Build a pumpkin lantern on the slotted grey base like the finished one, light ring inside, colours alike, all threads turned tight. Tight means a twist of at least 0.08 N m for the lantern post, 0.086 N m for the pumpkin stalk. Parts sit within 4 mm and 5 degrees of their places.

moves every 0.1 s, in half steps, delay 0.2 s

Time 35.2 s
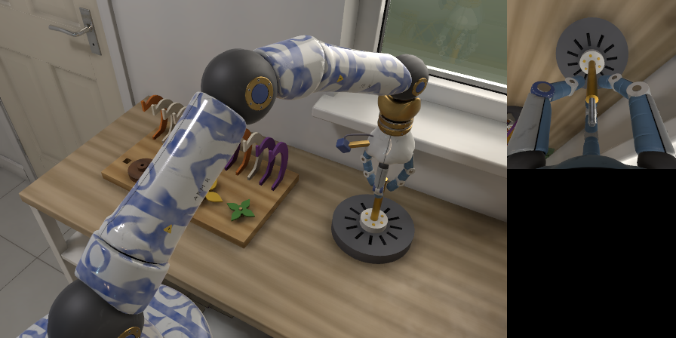C543 R560665422499600499542501591023t500480646i517510646m483509646e495578379

R500500500498388501500
R500500500498388501500
R498500501500390500500e509498487
R500500500500390500500
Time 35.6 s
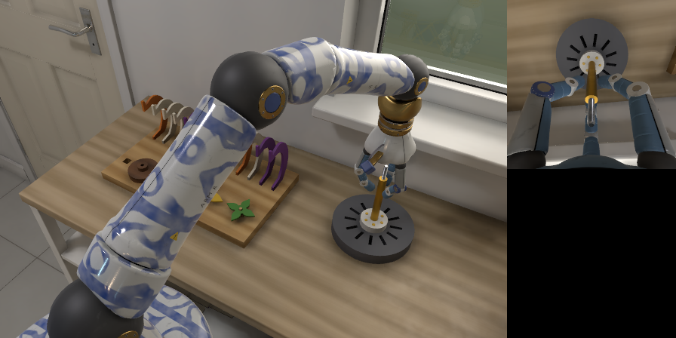C543 R560664422499600499463500593023t500481646i517510646m483509646e498577375

R498500501500388500500
R499498498499390498500
R500498500499390498500
R500500500498396501500
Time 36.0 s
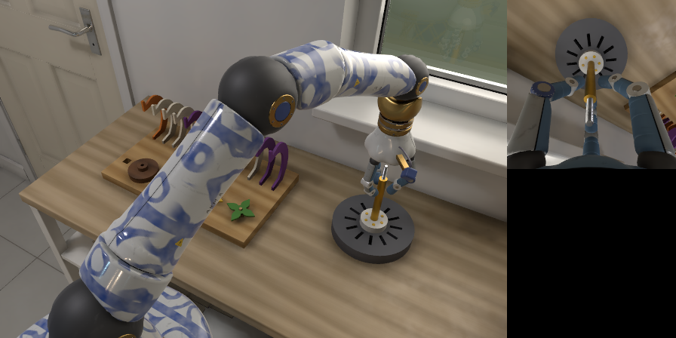C543 R559664422499600500404499528023t500481646i517510646m483509646e501576372

R500500500498434501500
R500500500500474500500
hold
hold
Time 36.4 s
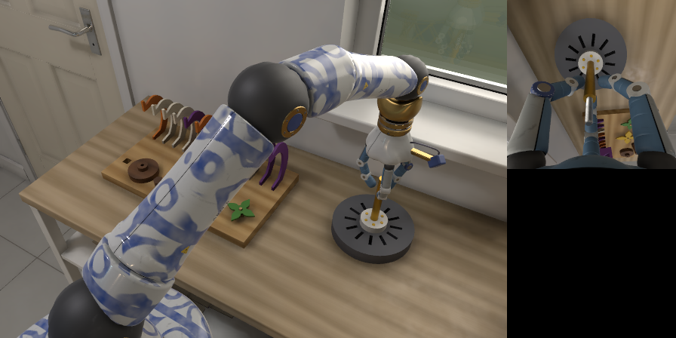C543 R560664422500600499407499462023t500481646i517510646m483509646e503576368

hold
hold
Rt500505500i496498500m504498500
R500500500500502500500
R500500500500504500500t500505500i496498500
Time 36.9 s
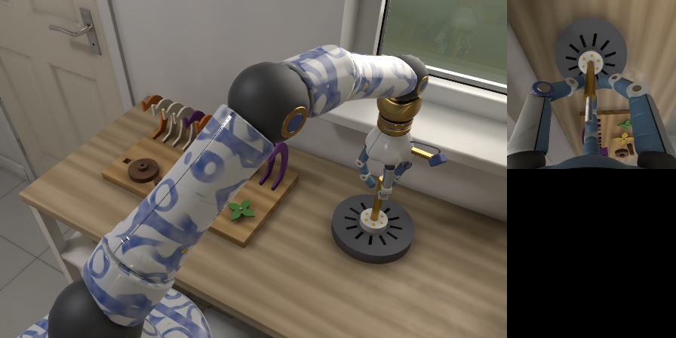C543 R559664422500600500408499460023t500481646i517510646m483509646e503576368

R500500500500508500500t500499500i496498500m504498500
R500498500500532500500i496498500m504498500
R499498498500572500500i496498500m502499500
R499500498502600499500t500502499i499499499
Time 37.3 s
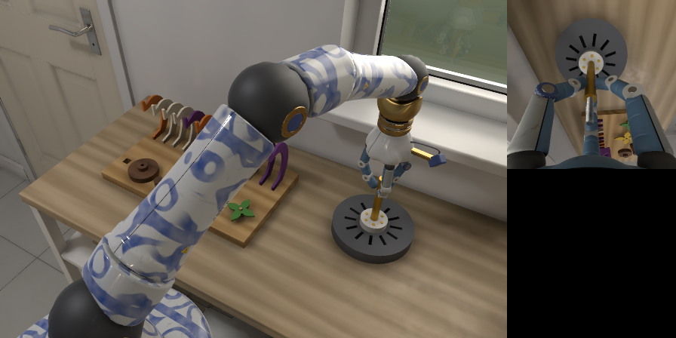C543 R559664422500600500407500463015t500484647i513507647m487507646e503576368

R500500500502610499500t500507497i493496496m507496496
R500500500502610499500t500512495i488493492m513491492
R500500500500612500500t500514494i485492490m516488489
R502498499500612500500t500512494
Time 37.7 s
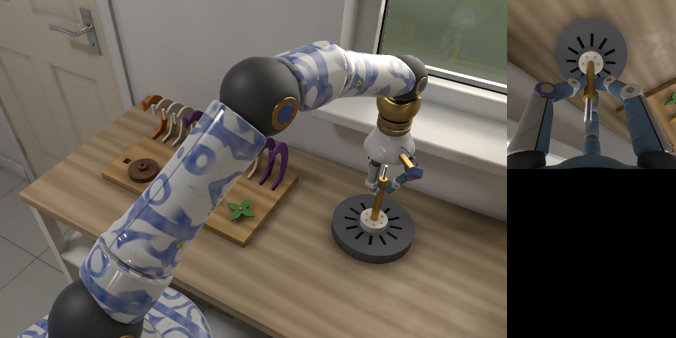C543 R559664422500600500406500534012t500484646i510506646m489509647e501576371

R502498499502610499500
R499496498502612499500m514487490
R499496498502612499500
R501496498502612499500
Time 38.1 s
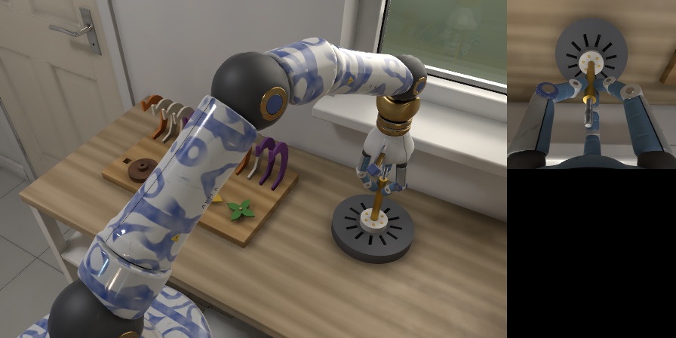C543 R559665422500600500450500587010t500486646i509506645m490509646e498576375

R501496496502612499500
R499496498502612499500
R499496496502612499500
R499496496502612501500
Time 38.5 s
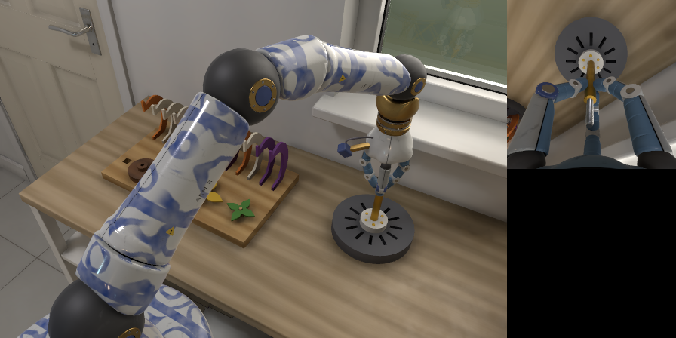C543 R559665422500600500527500596010t500486646i509506645m490509646e495577378

R499496498501610502500i485492491m513485490
R498496499500614500500
R497496497502614499500
R497496497502612499500
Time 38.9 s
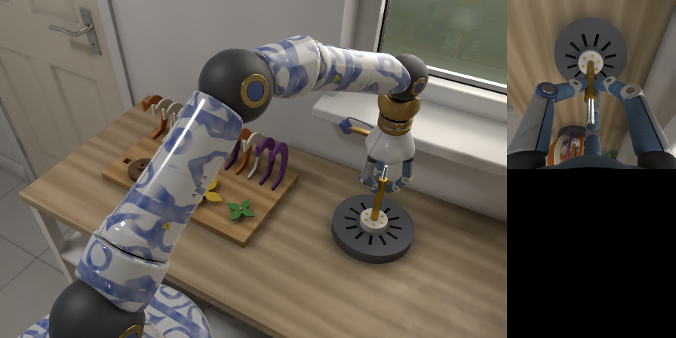C543 R560665422500600499592501539010t500486646i509506645m490509646e493579382

R498496499500610500500
R496496501500612500500
R496494501502610501500i485493491m514485489
R496494501502610501500
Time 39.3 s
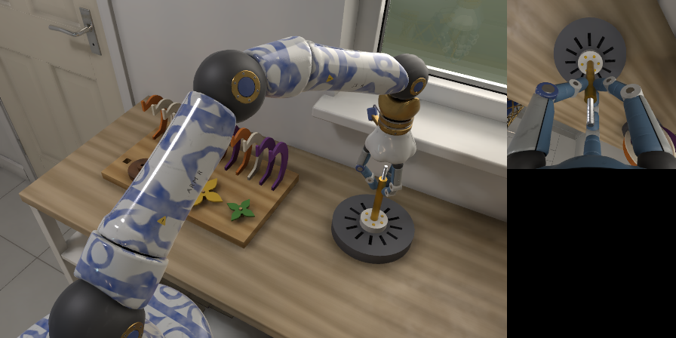C543 R560665422500600499595500469010t500486646i510506646m490509646e491581385

R496496501502612499500
R496496501502612499500i485493491m513485490
R497496503502610499500
R499496502502610499500
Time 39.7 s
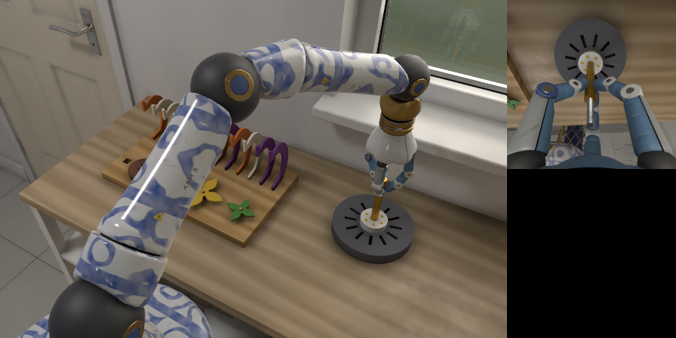C543 R560665422499600499535499406010t500486646i509506646m490509646e489584388

R499494502502612499500
R499496502502588499500
R499496502502546499500
hold
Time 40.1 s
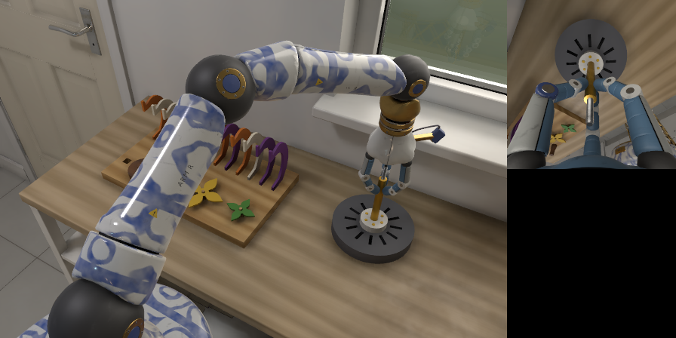C543 R560665422499600500458499409010t500486646i509506646m490509646e487586391

Ri485494491m513484489
R499496504500498500500
hold
hold
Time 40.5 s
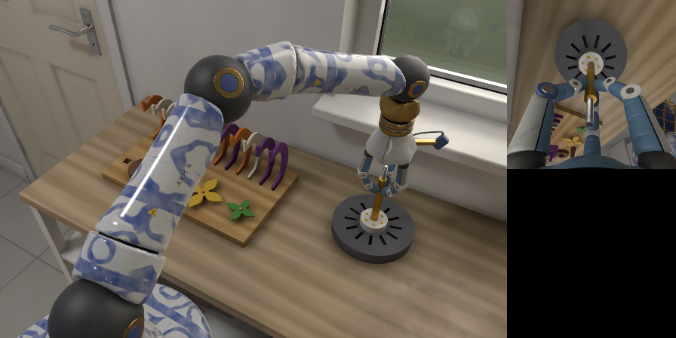C543 R560665422499600500448500415010t500486646i509507646m490509646e486586392

R500500500500500500500
hold
hold
hold
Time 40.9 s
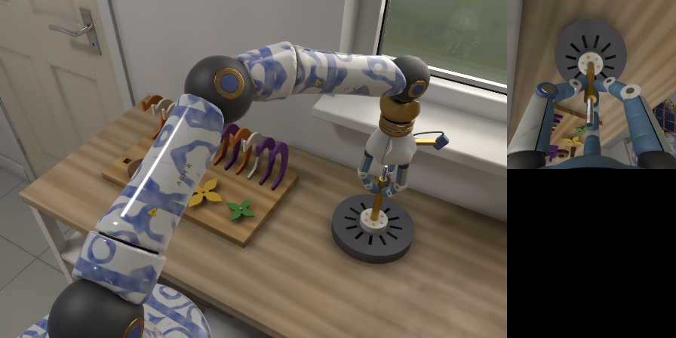C543 R560665421499600500448499415010t500486646i509507645m490509646e487587392

R500500500500500500500
hold
hold
Rt500511495i487494492
R500500500500500500500
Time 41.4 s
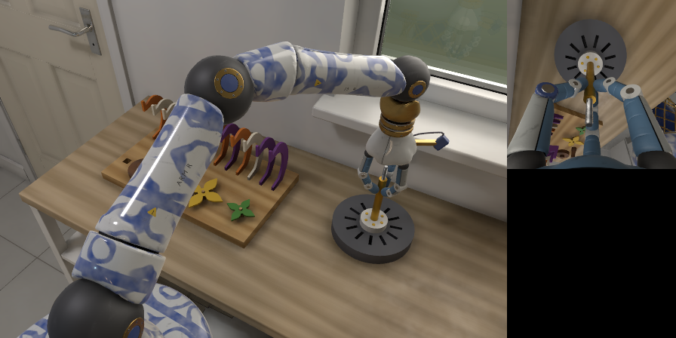C543 R560665421499600499447499415010t500486646i509506645m489508646e487587392

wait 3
R501496504500498500500t500509496i489496495m512489492
R500494506500494500500t500504498i496498498m504495497
R500494506502490499500t500499500i500500499m499500500
R499496504502482499500t500498500i501500499m499500500
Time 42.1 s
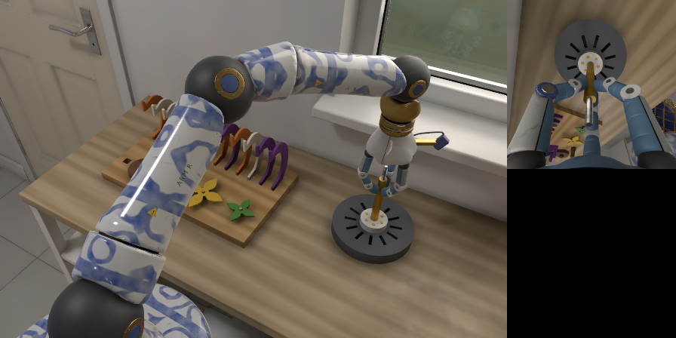C543 R560665421499600499448499415010t500486646i509507646m489509646e487587392

R497496503500448500500t500497500i501500499m499499499
R499498502499412498500t500497500i501500499m498500499
R500498500499392498500i501499499
R500500500499390498500
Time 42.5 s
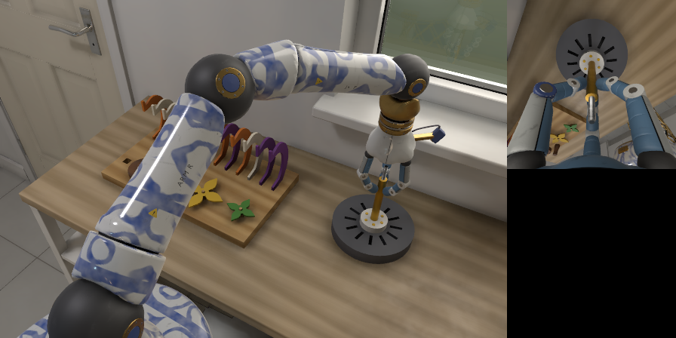C543 R560664422499600500472500404016t500483646i512509646m487509646e487586391

R498500501498390499500
R498500501498388501500
R498500501498388501500
R500498500498388501500e509492487
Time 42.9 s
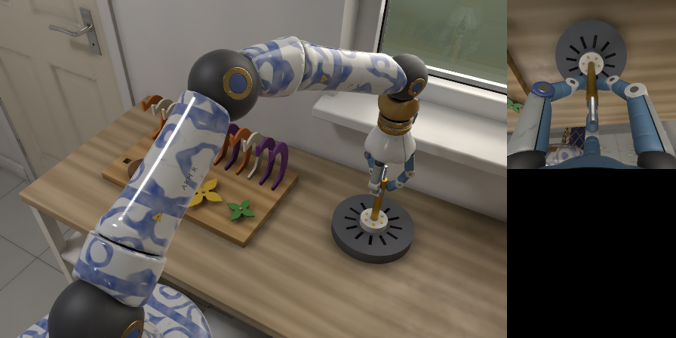C543 R560664422500600500540500408018t500482646i513509645m486510646e489582387

R500498500498390499500
R500500500499390498500i501501500m499500500
R500500500500390500500i502501500
R500498500498390501500
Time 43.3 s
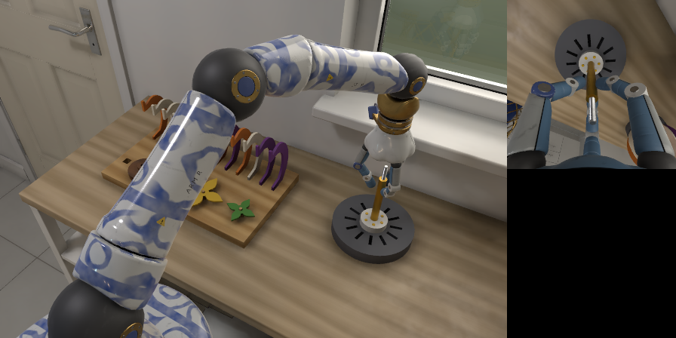C543 R560664423500600500594500465018t500482646i513508645m485510646e491580384

R500500500498388499500i502501501m499500501
R500500500498388499500t500499500i502500501
R500498500498390501500i502500501
R500498500498388501500t500499501m499499500
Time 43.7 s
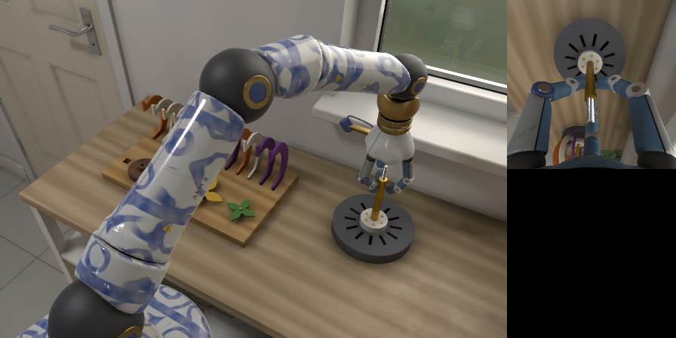C543 R560664423500600500586500552021t500482646i515510646m484510647e494578380

R500500500498388501500
R500500500498390499500
R500500500498388499500
R498500501498390501500
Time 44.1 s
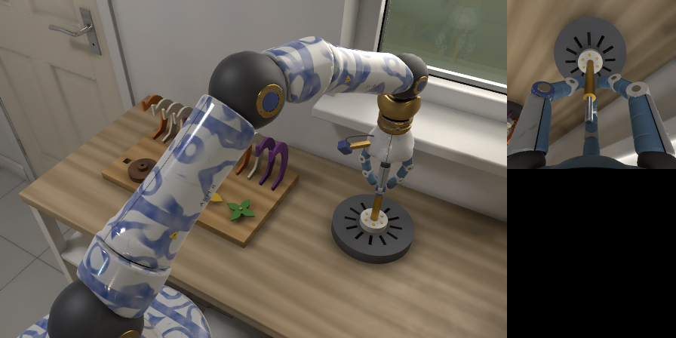C543 R560664423500600500522500598022t500480647i516509646m483509647e497577376

R500500500500390500500e511498487
R500500500500390500500
R498500501498388499500
R500500500498388499500
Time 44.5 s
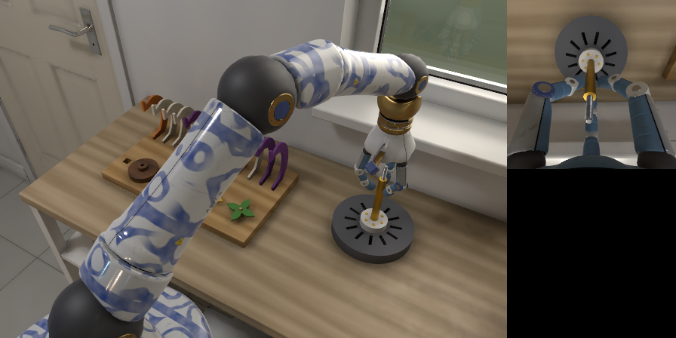C543 R560664423500600501446499584023t500480647i516509646m483509647e500576373

R500500500498390501500
R500500500500390500500
R498500501500388500500
R498498501499396498500
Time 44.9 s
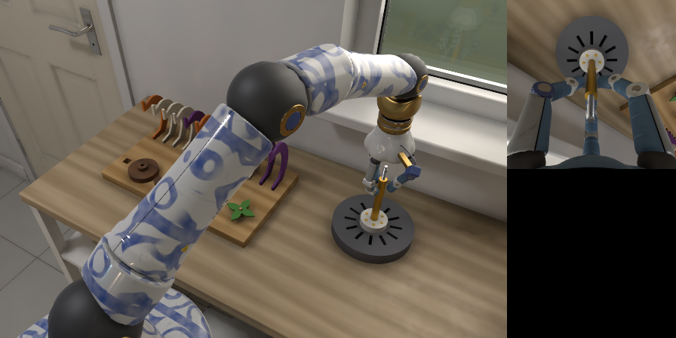C543 R560664423500600500404500529023t500480647i516509646m483509647e503577370

R500500500499434498500
R500500500500474500500
hold
hold
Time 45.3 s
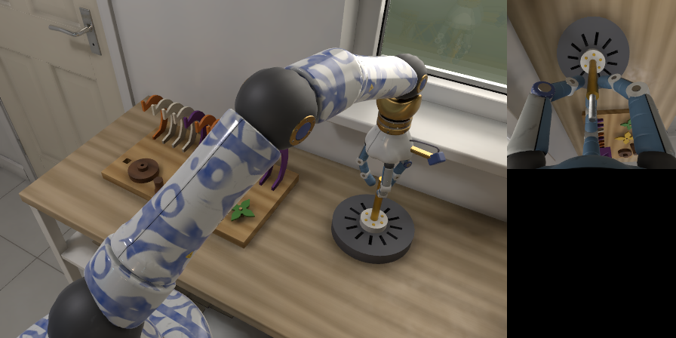C543 R559664423500600500407500462023t500480647i516509646m483509647e506577366

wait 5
R500500500t500506500i496498500m505498500
R500500500500502500500
R500500500500504500500t500506500i498499500m505497500
R500500500500508500500t500506500i501500500m505497500
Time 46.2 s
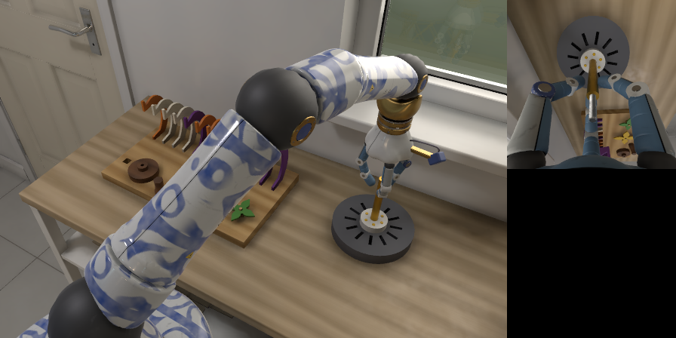C543 R559664423500600501408500461021t500482647i516509647m484509647e506577366

R500500500500532500500t500501500m505497500
R498500501500572500500t500500499m505497499
R498500499500600500500
R499500498502610501500t500509496i492496496m506496496
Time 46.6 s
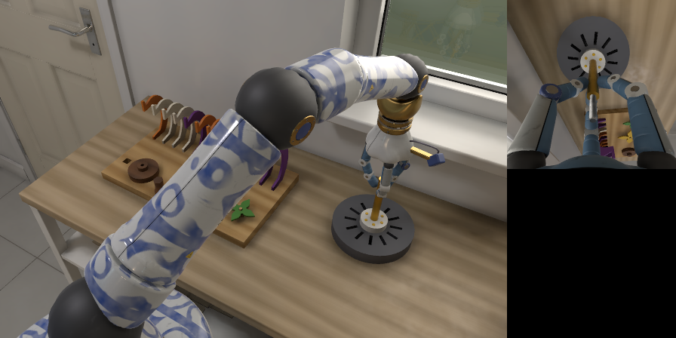C543 R560664423500600501406500466014t500487648i516509647m489506647e505577367

R501500498502610501500t500516493i486493493m510494493
R499500498501612502500t500519491i483491491m514491490
R498498499501612502500i486490492
R496498499502612501500t500516492
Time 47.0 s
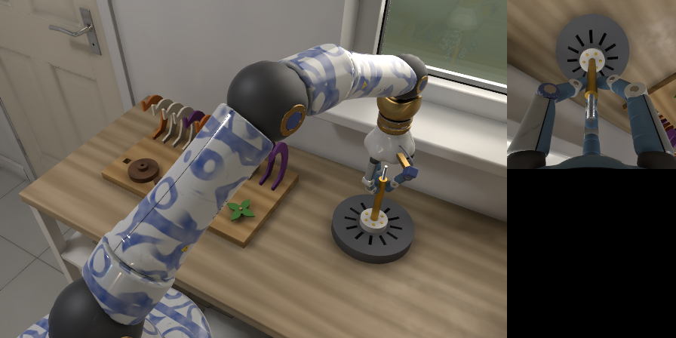C543 R560664423500600501406500534011t500485647i514508646m492505646e503576370

R496498501502612499500
R496498501501612502500i488489492
R497498503501610502500
R495498504502610501500
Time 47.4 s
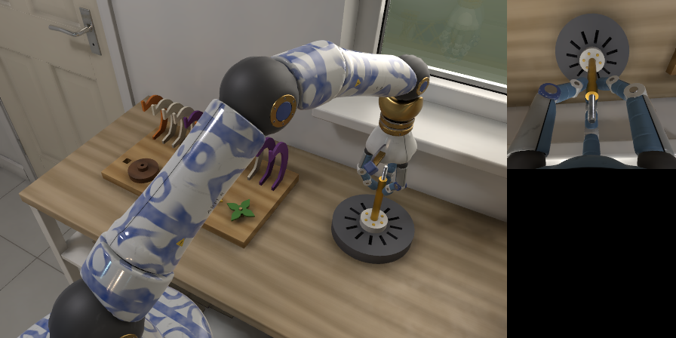C543 R561665423500600501469500595009t500486647i513508646m492504646e500577373

R495498506502612499500
R497498505502612501500
R499498504502612501500t500517492i488488492
R501498504502610501500
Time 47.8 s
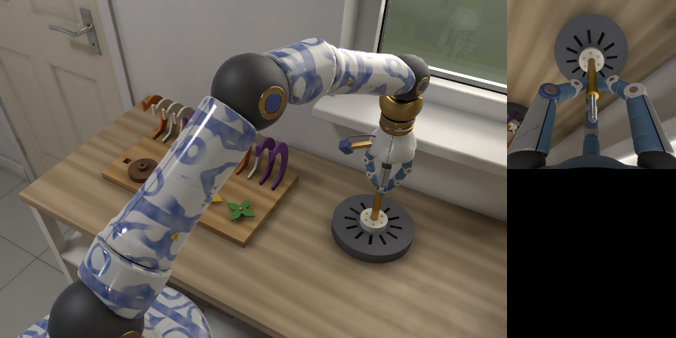C543 R561665422500600500546500589009t500486647i513508646m492504646e497578377

R500498506502610499500
R500498506502612499500
R501500504504610499500i488488492m513491492
R501500504504612499500
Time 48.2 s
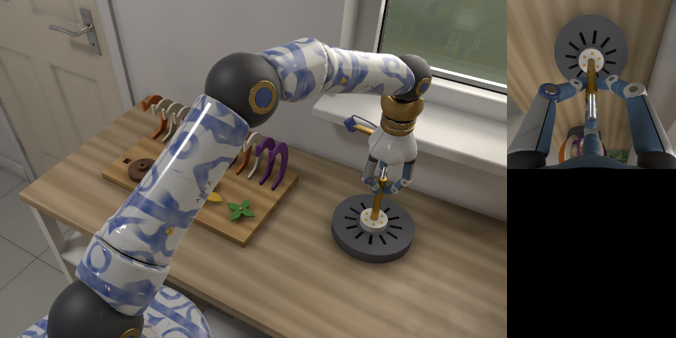C543 R561665422499600499596501529009t500486648i513507646m492504646e495579380

R501498504502612499500
R501498504502612499500
R503498503502610499500i489486492m513491491
R502500501502610499500
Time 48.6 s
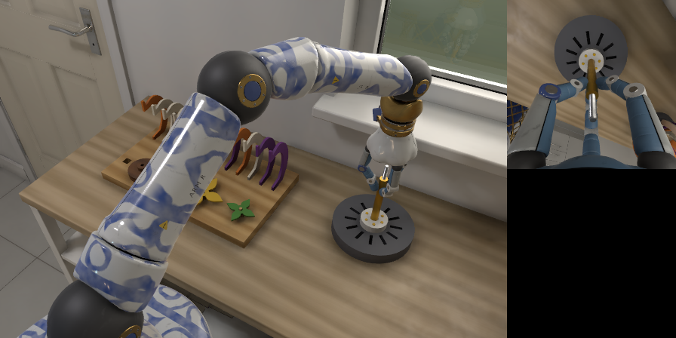C543 R560665421499600500592501460009t500486648i513508646m492504646e493580383

R502500499502610499500
R504500499502612499500
R506498498502612499500
R506498498500612500500
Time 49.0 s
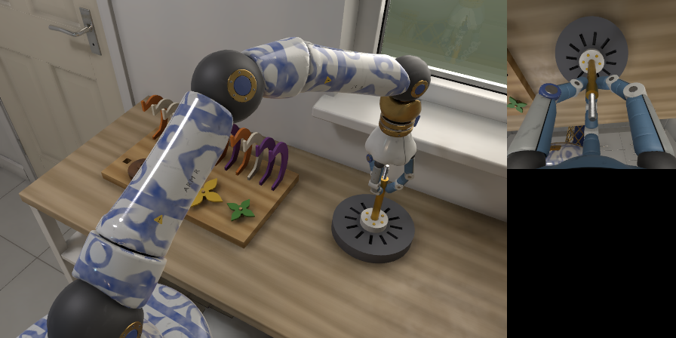C543 R559665421498600501527501404009t500486648i514508646m492504646e490582386

R505498496500588500500
R507498496500546500500
Ri489486491m512491492
hold
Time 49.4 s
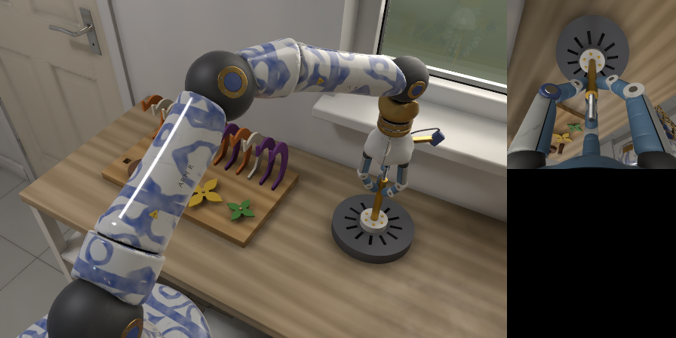C543 R559665422498600501459500409009t500486648i513508646m492504646e488584389

hold
R502500499500500500500
hold
hold
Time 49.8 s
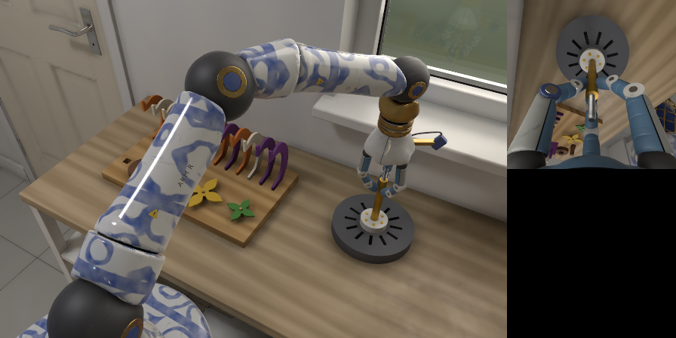C543 R559665422498600502449500414009t500486648i513508646m492504646e488584389

Rt500517491i489485491m511491492
R500500500500500500500
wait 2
Ri489485491m510491493
R503498497t500512494i491491494m507494495
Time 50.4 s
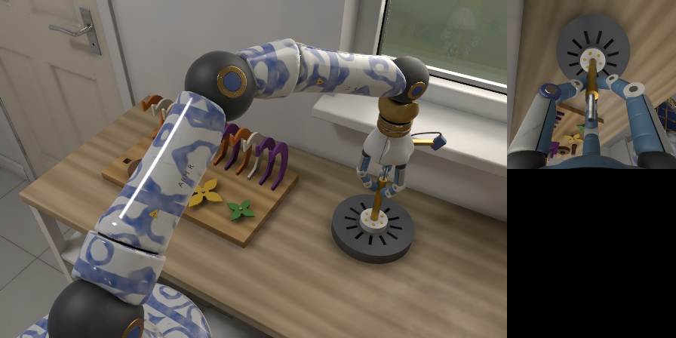C543 R559665422498600502448500415009t500486648i514507646m493504646e487584389

R505498494499496498500t500504499i498497499m502498499
R509496493499494496500t500499500i501500500m499500500
R509496493497492497500t500499500i502500500m499500500
R507498496498482499500t500498499i502500500m499501499
R503500497498444499500t500499499i503502500
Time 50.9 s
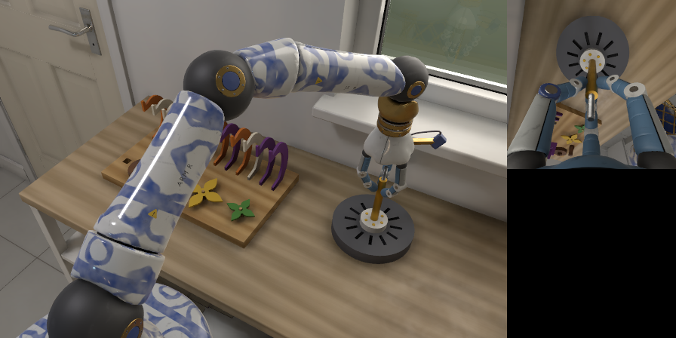C543 R559665422499600502450501413012t500485648i514508647m491505647e487583389

R502500499497410497500t500495499i505503500m497504498
R502498499497392497500i503502500m496505499
R502498501498388499500t500498499i500501500m495505499
R500500500498388499500i498500500m497502500
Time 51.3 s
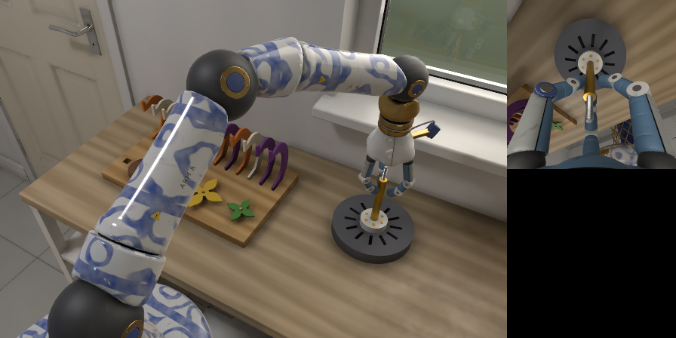C543 R560665421500600500493500400021t500481647i518510646m486507646e488583388

R500500500498388499500
R500500500496388501500t500501500m500499501
R502500499496390501500
R502498499498388501500
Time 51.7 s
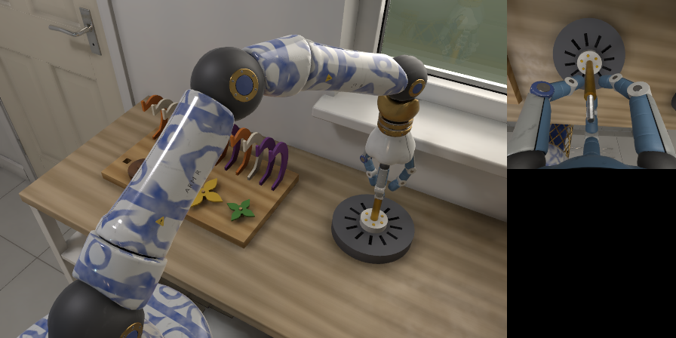C543 R560665421501600500567499426024t500480647i517510646m483510646e490580384

R500498500498388501500
R500500500498388501500
R500500500498388501500
R500498500498390499500e509494487
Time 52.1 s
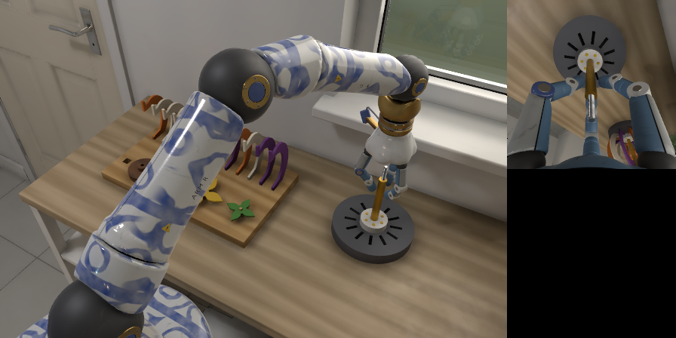C543 R560665422501600500600499497023t500481647i517510646m483510647e494578380

R500500500498388499500
R500500500496390501500
R502500499496390501500
R502500499498390501500
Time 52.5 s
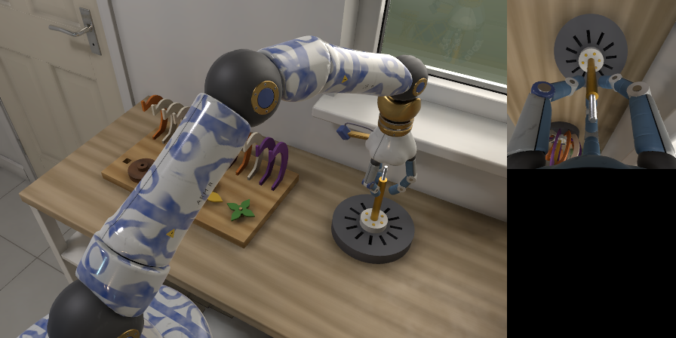C543 R560665422501600500572499569023t500481647i517510646m483510647e496577377

R500500500498388501500
R500498500496388499500
R500498500498390499500
R500500500498392501500
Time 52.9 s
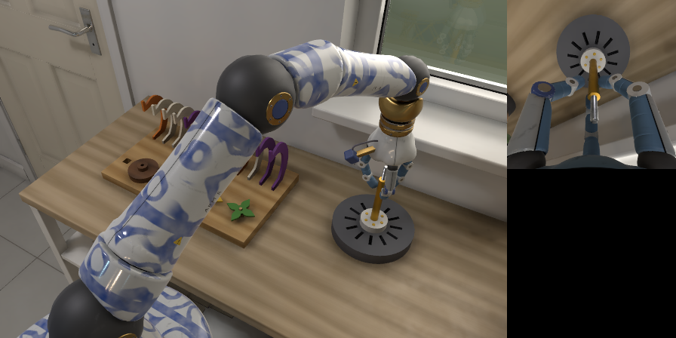C543 R561664422501600500500500600023t500481647i517510646m483510647e500576373

R500500500496390501500
R500500500496388501500
R500500500498390501500
R500500500498390501500
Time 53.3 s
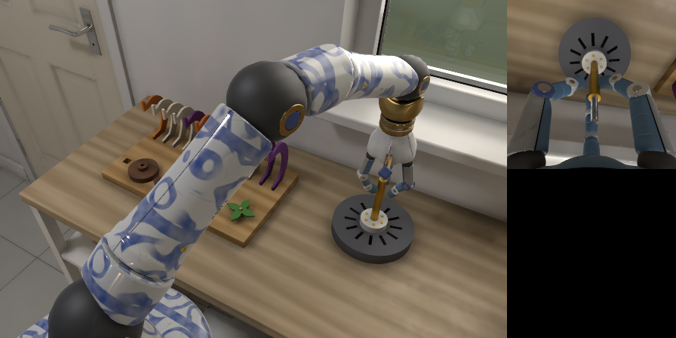C543 R561664422501600499429501570023t500481647i517510646m483510647e503576369

R500500500498390499500
R500500500498388499500
R500500500498400501500
R500500500498436501500
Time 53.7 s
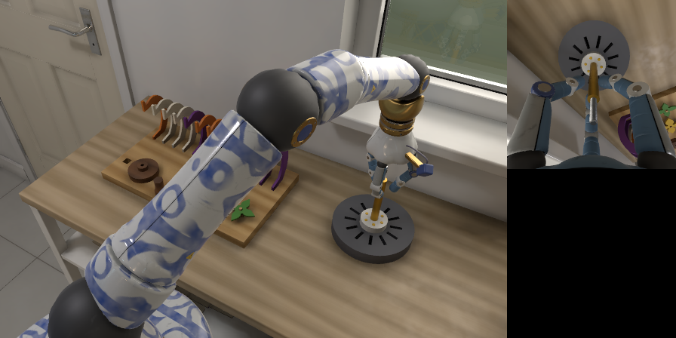C543 R561664422501600499400501498023t500481647i517510646m483510647e506577366

hold
hold
hold
Rt500503500i498498500m504498500
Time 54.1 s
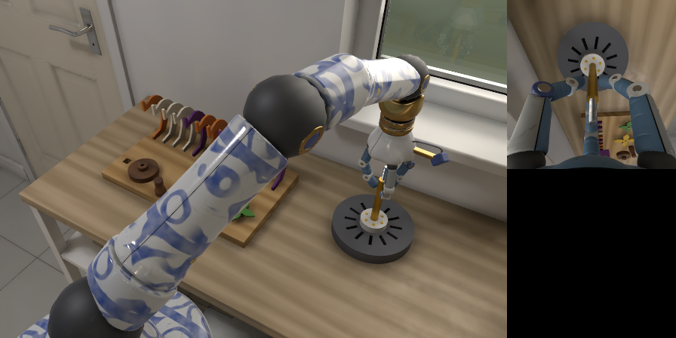C543 R561664422501600499408501461023t500481647i517510646m483510647e508578364

R500500500t500505500i496497500m505497500
R500500500500504500500t500505500m503499500
R500500500500508500500t500505500i496498500m500500499
R501500498500520500500t500505500i496498500
R502500499502554499500t500505500i496498500
